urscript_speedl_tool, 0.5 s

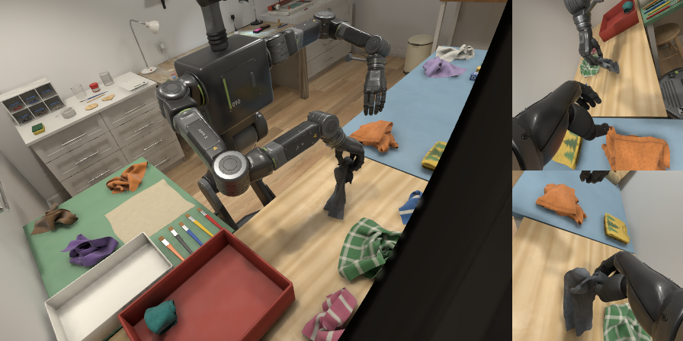R 193 678 776, -7 100 -3, 95 8 31, 2, tips 18 42 122, 21 60 126, 4 59 124, -12 54 122, -28 57 109. L 330 616 1014, -3 100 -8, 32 8 94, 44, tips 15 -17 124, 21 -76 126, 4 -77 125, -13 -77 122, -28 -79 109. Base. Camera 1619, -11 64 76, 99 17 0

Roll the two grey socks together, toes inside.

speedl(in_tool([0.007, -0.006, -0.105, -0.13, -0.02, -0.54]), a=5) # right
rq_move(255) # right
set_thumb([0.000, 0.000, 0.000]) # right
set_index([0.000, 0.000, 0.000]) # right
set_middle([0.000, 0.000, 0.000]) # right
set_ring([0.000, 0.000, 0.000]) # right
set_little([0.000, 0.000, 0.000]) # right
speedl(in_tool([0.000, 0.000, 0.000, 0.00, 0.00, 0.00]), a=5) # left
rq_move(137) # left
set_thumb([0.000, 0.000, 0.000]) # left
set_index([0.000, 0.000, 0.000]) # left
set_middle([0.000, 0.000, 0.000]) # left
set_ring([0.000, 0.000, 0.000]) # left
set_little([0.000, 0.000, 0.000]) # left
set_base([0.000, 0.000, 0.000])
